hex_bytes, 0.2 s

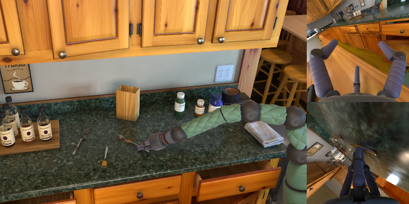R -20 1116 1344, -77 59 25, 56 81 -19, 2. L 718 997 678, -89 7 45, 44 -11 89, 102. Camera 1133, 2 53 85, 100 -4 0

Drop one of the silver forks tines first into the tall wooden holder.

8067A77778258A38739B3800800800800800800000
